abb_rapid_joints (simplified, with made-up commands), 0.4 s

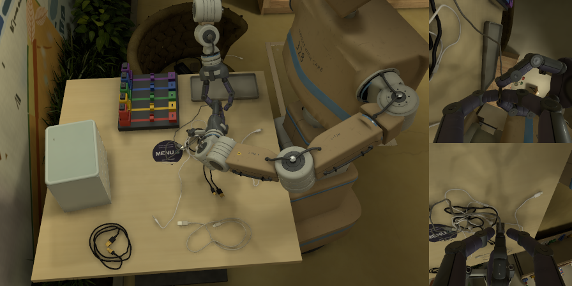R joints 107 29 -106 112 -46 12 24, 368 -58 112, -2 51 -86, -89 39 25, 18, tips 0 -18 146, 0 17 146. L joints 78 13 -96 64 -34 56 -123, 366 -57 104, -46 -85 -28, 11 -36 93, 1, tips 0 8 129, 0 -9 130. Torso joints 396. Base. Camera 685 729 1124, -20 -53 -82, -94 34 1
T_ROB_R: MoveAbsJ [107.2,29.5,-105.9,111.8,-46.1,12.2,24.3], v10, fine, tool0;
T_ROB_R: g_MoveTo 18.2;
T_ROB_R: Set_thumb [0.0,-17.5,146.4];
T_ROB_R: Set_index [0.0,17.3,146.5];
T_ROB_L: MoveAbsJ [77.9,13.2,-95.7,64.3,-34.4,56.2,-122.8], v10, fine, tool0;
T_ROB_L: g_MoveTo 0.7;
T_ROB_L: Set_thumb [0.0,8.5,129.1];
T_ROB_L: Set_index [0.0,-8.8,130.5];
Set_torso [395.8];
Set_base [0.0,0.0,0.0];

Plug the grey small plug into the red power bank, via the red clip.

T_ROB_R: MoveAbsJ [106.8,29.3,-106.0,111.7,-45.9,11.8,24.2], v10, fine, tool0;
T_ROB_R: g_MoveTo 15.9;
T_ROB_R: Set_thumb [0.0,-14.5,146.4];
T_ROB_R: Set_index [0.0,14.8,146.5];
T_ROB_L: MoveAbsJ [77.8,13.1,-95.6,64.2,-34.5,56.1,-122.6], v10, fine, tool0;
T_ROB_L: g_MoveTo 0.0;
T_ROB_L: Set_thumb [0.0,-11.9,111.7];
T_ROB_L: Set_index [0.0,23.3,99.4];
Set_base [0.0,-0.1,0.0];
